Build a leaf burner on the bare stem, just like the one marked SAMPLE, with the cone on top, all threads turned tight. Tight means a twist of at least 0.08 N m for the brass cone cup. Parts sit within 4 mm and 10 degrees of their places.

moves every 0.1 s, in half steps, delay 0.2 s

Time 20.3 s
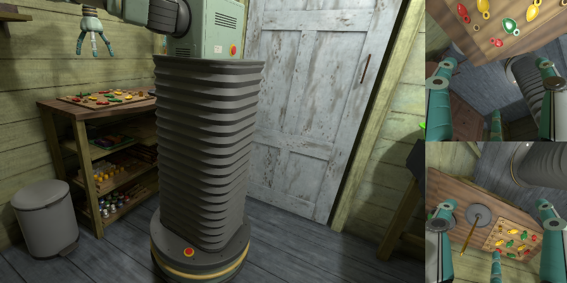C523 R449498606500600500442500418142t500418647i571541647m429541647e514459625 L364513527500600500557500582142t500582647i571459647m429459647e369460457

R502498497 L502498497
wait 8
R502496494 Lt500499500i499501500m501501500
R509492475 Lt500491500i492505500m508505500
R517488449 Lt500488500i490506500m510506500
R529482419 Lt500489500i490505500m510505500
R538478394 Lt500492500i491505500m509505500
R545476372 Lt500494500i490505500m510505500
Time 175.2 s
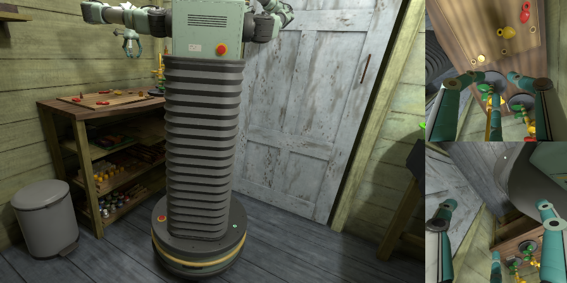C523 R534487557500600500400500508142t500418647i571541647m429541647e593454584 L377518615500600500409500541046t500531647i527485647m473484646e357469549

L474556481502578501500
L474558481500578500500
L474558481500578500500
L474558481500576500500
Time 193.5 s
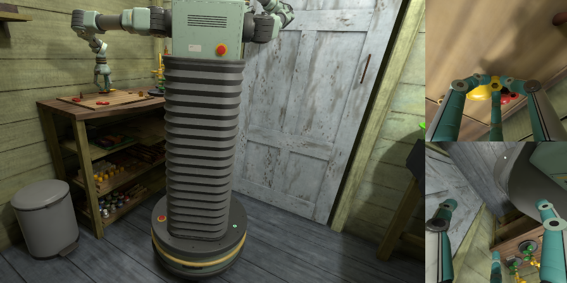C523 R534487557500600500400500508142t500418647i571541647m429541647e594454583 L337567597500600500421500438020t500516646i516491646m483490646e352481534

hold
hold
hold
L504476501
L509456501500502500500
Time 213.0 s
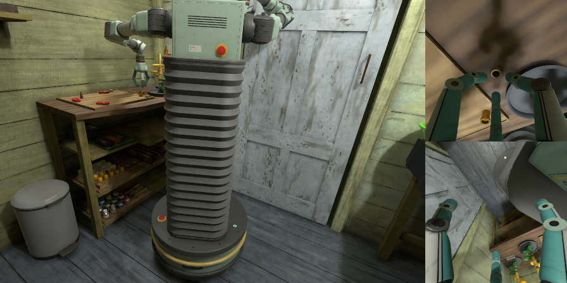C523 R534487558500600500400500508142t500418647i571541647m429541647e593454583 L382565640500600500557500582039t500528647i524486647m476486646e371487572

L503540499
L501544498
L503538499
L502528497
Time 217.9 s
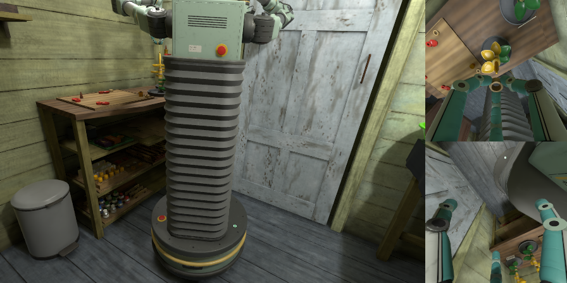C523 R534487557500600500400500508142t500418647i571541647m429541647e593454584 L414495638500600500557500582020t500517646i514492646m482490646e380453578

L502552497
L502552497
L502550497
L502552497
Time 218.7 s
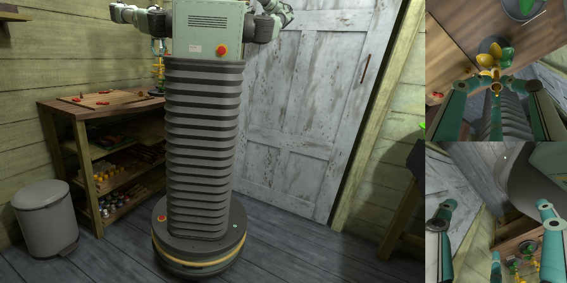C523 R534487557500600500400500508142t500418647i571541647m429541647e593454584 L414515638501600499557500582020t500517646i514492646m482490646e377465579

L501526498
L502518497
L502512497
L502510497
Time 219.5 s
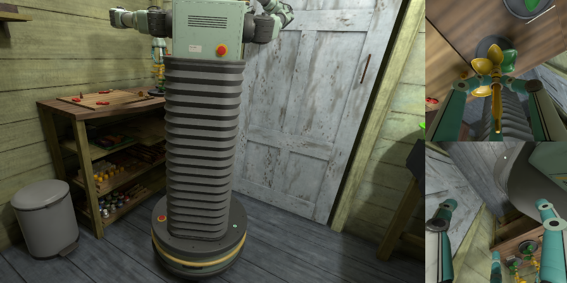C523 R534487557500600500400500508142t500418647i571541647m429541647e593454584 L414526639502600499557500582020t500517646i514491646m482489646e376471579

L501504496
hold
L501498498
hold
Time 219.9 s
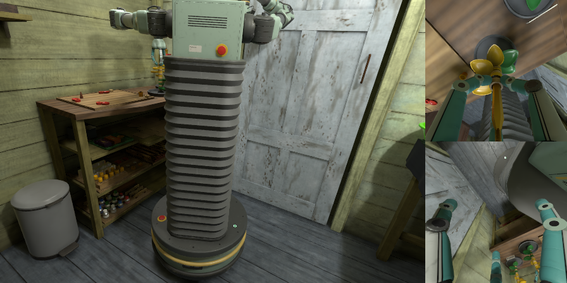C523 R534487557500600500400500508142t500418647i571541647m429541647e593454584 L414528638502600499557500582020t500517646i514491646m482489646e376472579

hold
hold
hold
hold
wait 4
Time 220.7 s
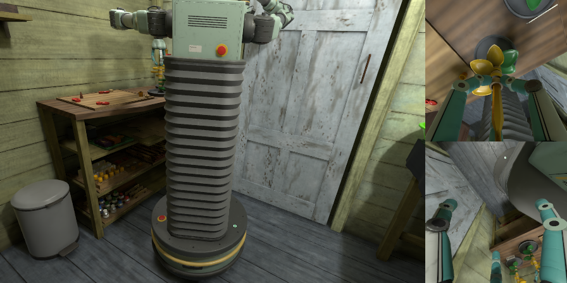C523 R534487557500600500400500508142t500418647i571541647m429541647e593454584 L414528639502600499557500582020t500517646i514491646m482489646e376472579

hold
Lt500496498i494502497m508504496
Lt500499499i498500499m502501499
Lt500501500i501499500m499499500
Lt500502500i502499500m498499500
Lt500504500i503498500m497498500
Lt500507500i506497500m496497500
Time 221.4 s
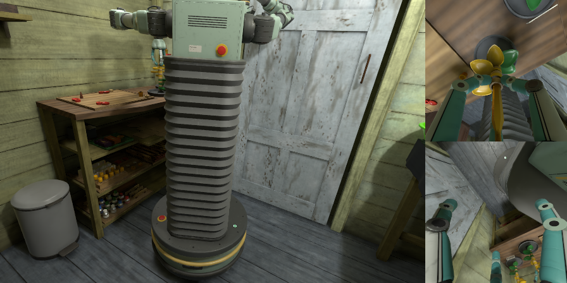C523 R534487557500600500400500508142t500418647i571541647m429541647e593454584 L414528639502600499557500582023t500518646i515491646m481489646e376472579

Lt500511500i510495500m492496500
Lm495497500
hold
hold
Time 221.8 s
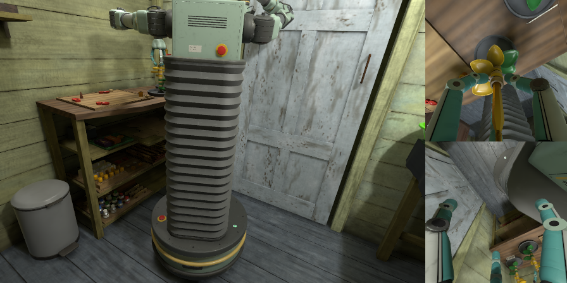C523 R534487557500600500400500508142t500418647i571541647m429541647e593454584 L414528639502600499557500582035t500525646i521488646m477486646e376472579

L502488497
L502462497
L502432497
L502408497
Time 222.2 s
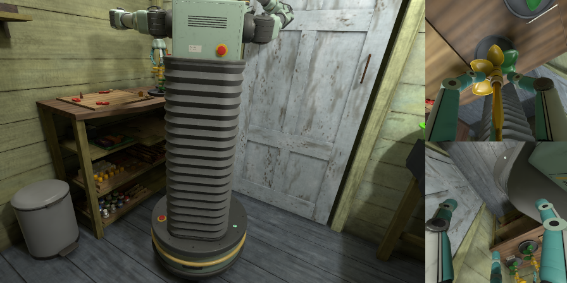C523 R534487557500600500400500508142t500418647i571541647m429541647e593454584 L414527638502600499557500582045t500531646i526485646m474484646e376471579

L502398494
L498394489
L489400473
L470422444
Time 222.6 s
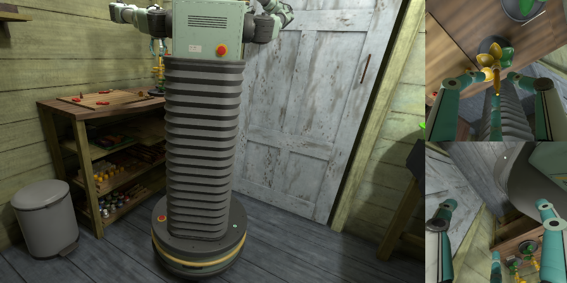C523 R534487557500600500400500508142t500418647i571541647m429541647e593454584 L414513638502600500557499582045t500531646i526485646m474484646e377464578

L450448412
L432480384499498502500
L423506369499496502500
L423534366500494500500
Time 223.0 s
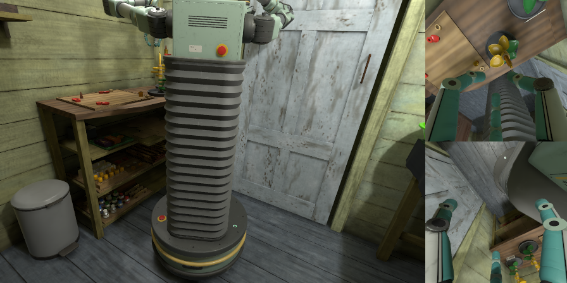C523 R535487558500600500400500508142t500418647i571541647m429541647e593454584 L407498627501600500557499582045t500531646i526485646m474484646e372456571

L425554370500492500500
L430572378499492502500
L431580383499492502500
L435588388497492501500
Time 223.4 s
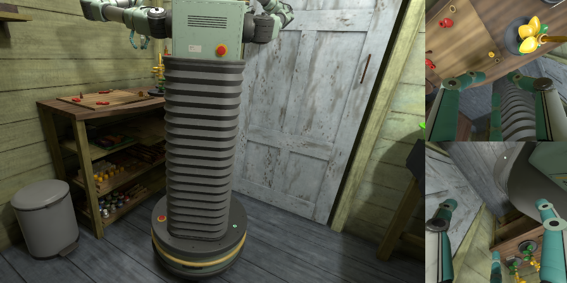C523 R534487557500600500400500508142t500418647i571541647m429541647e593454584 L394504606501600501554499584045t500531646i526485646m474484646e358465549

L435592388497492501500
L435596391499492502500e492576363
L435596391500492500500e504572362
L437596392500492500500e518570363
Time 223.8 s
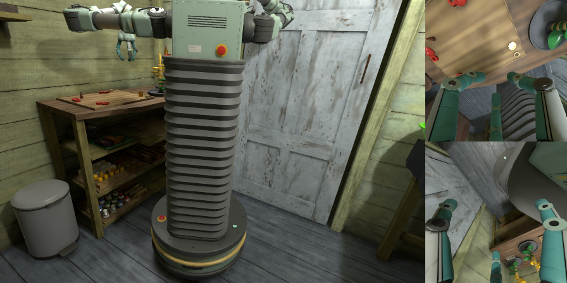C523 R534487557500600500400500508142t500418647i571541647m429541647e593454583 L381520585501600500549500587045t500531646i526485646m474484646e351479524

L435596391499492502500e528560365
L437596392501492503500e539552368
L437594392499492502500e544544381
L440586398e547536395
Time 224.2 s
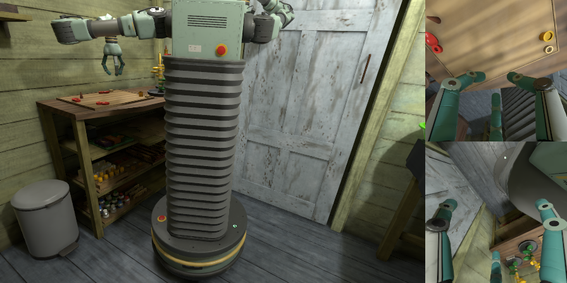C523 R534487557500600500400500508142t500418647i571541647m429541647e594454583 L367541563501600500544500590045t500531646i526485646m474484646e353492498

L445578409500496500500e545530412
L455566426
L468550443
L483526467
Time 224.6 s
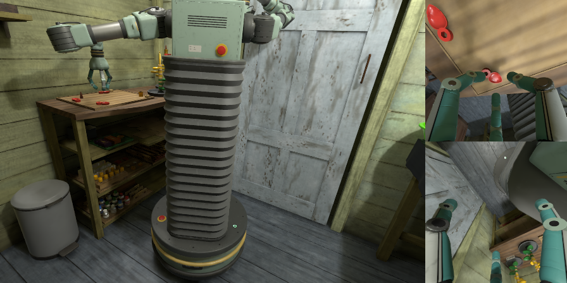C523 R534487557500600500400500508142t500418647i571541647m429541647e594454583 L356557545501600500541500591045t500531646i526485646m473484646e362500477

L494508484
hold
hold
hold
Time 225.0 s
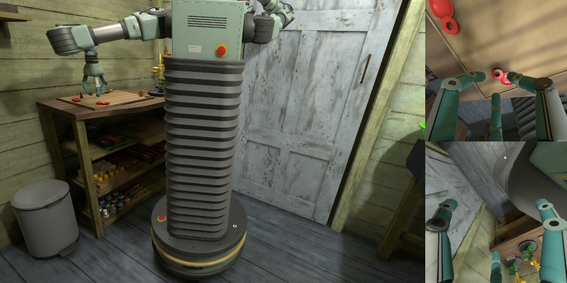C523 R534487557500600500400500508142t500418647i571541647m429541647e594455583 L352562540501600500541500591045t500531646i526485646m473484646e366502471

L503512499499496502500e495492504
L503528499499494502500e494490506
L503540499500494500500e497500505
L503542499502496501500
L503538499
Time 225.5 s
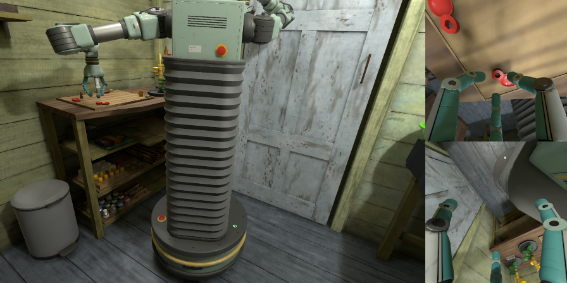C523 R534487557500600500400500508142t500418647i571541647m429541647e594455583 L353565540500600499539500592045t500531646i526485646m473484646e365501471

L503528499
L501516498e498500503
hold
hold
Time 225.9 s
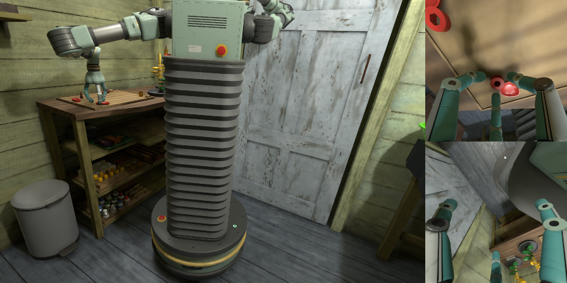C523 R534487557500600500400500508142t500418647i571541647m429541647e594455583 L353572540500600500538500593045t500531646i526485646m473484646e365503471

hold
Lt500497500i497501500m503502500
Lt500496500
Li497502500m503502500
Lt500496500i497502500m504502500
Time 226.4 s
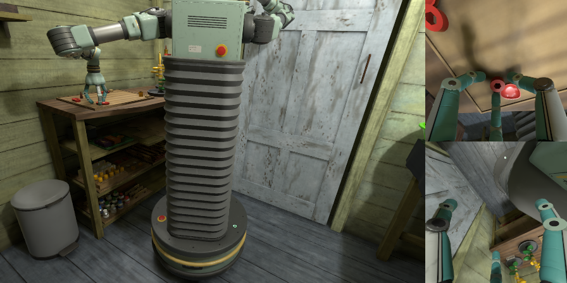C523 R534487557500600500400500508142t500418647i571541647m429541647e594455583 L353574540500600500538500593045t500531646i526485646m474484646e365502472

Lt500496500i497502500m504502500
Li497502500m503502500
Lt500496500i497502500m504502500
Lt500496500i497502500m503502500
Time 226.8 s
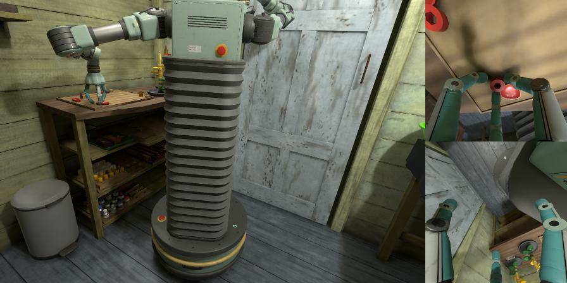C523 R534487557500600500400500508142t500418647i571541647m429541647e594455583 L353573540500600500538500593034t500525646i522487646m478487646e365502472

Li497502500m504502500
Lt500496500i497502500m504503500
Lt500501500i497502500m499500500
Li497502501
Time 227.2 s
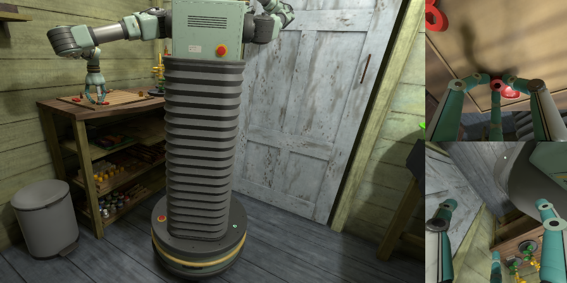C523 R534487557500600500400500508142t500418647i571541647m429541647e594455583 L353573540500600500538500593025t500520646i518490646m482489647e365502472

Li497502501
Li496502500
Li495503500
Li495503499
Lt500499500i497501499m503502499
Lt500495498i494503496m507504497
Lt500494497i493504495m509505496
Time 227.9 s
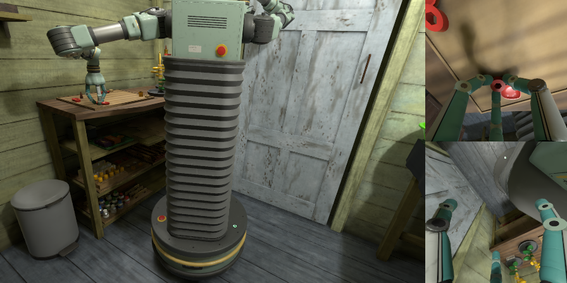C523 R534487557500600500400500508142t500418647i571541647m429541647e594455583 L353573540500600500538500593024t500522646i513493647m480489647e365502472

Lt500494498i493504496
Lm508504497
hold
hold
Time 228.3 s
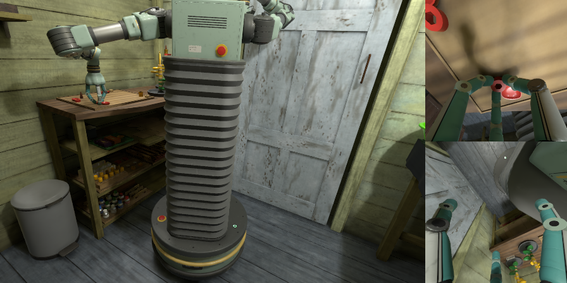C523 R534487557500600500400500508142t500418647i571541647m429541647e594455583 L353574540500600500538500593021t500521646i512494646m482490646e365502472

L502476497
L503452499
L507424504e490464501
L513406516500504500500e484462513
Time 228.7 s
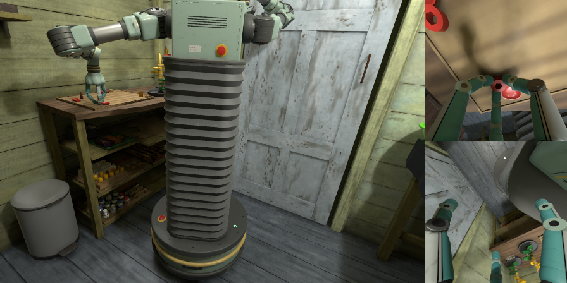C523 R534487557500600500400500508142t500418647i571541647m429541647e594455583 L353573540500600500538500593021t500521646i512494646m482489646e365502471

L529396543500510500500e471460536
L547394571500518500500t500493497i492504496m508505496e458458568
L560396592500530500500t500492497i491505496m510506496e450454599
L566400600498538499500i490506495m511506495e450452618
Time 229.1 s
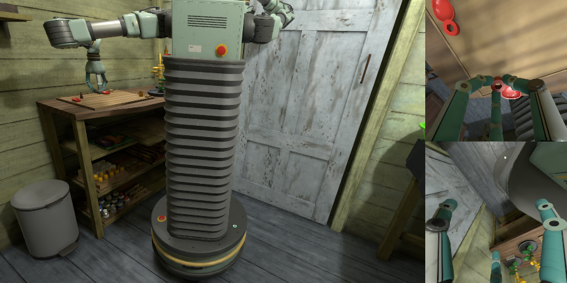C523 R534487557500600500400500508142t500418647i571541647m429541647e594455583 L355557543500600500540500592021t500521646i512494646m482489646e362495473

L568402604498546499500t500492497e455454631
L568402604500548500500e464454636
L569400603500548500500t500493497i492504496m509505496e475458641
L569402603500548500500t500494498i493504497m508505497
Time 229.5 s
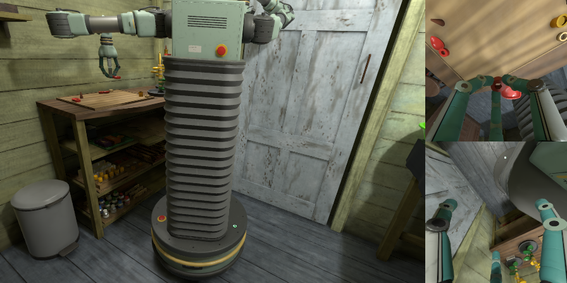C523 R534487558500600500400500508142t500418647i571541647m429541647e594455583 L366539561500600500559500581020t500520646i512494646m482489646e354486493

L568400604500548500500i494503497m507505497
L568402604500550500500
L569402603501550498500
L568404604501548498500i494504497
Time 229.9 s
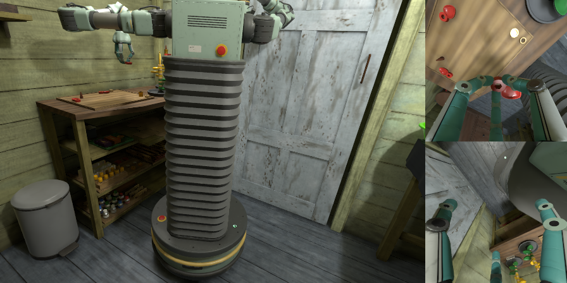C523 R534487557500600500400500508142t500418647i571541647m429541647e594454583 L379521581499600500581501558021t500520646i512493646m482489646e350479519

L570410608500548500500e547444643
L573422615500548500500e557440635
L577438620502546501500
L579456624502544501500
